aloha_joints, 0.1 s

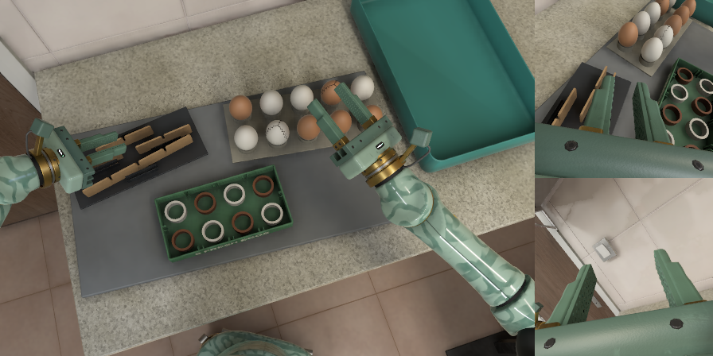R joints 64 39 -71 103 -54 -12 -30, 560 -22 362, 61 76 21, 77 -52 -37, 60. L joints -4 58 12 112 -104 60 -50, 461 355 211, 67 -56 -48, -64 -77 2, 20. Torso joints 526. Base. Camera 179 -11 1044, 32 8 -94, 23 -97 0
[-0.075, 1.010, 0.203, 1.947, -1.810, 1.045, -0.867, 0.19, 1.114, 0.674, -1.232, 1.799, -0.943, -0.208, -0.516, 0.55, 0.526, 0.000, 0.000, 0.000]

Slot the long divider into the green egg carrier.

[-0.011, 1.007, 0.081, 1.851, -1.819, 1.060, -0.961, 0.19, 1.325, 0.629, -1.542, 1.791, -0.527, -0.473, -0.625, 0.55, 0.526, 0.000, 0.000, 0.000]
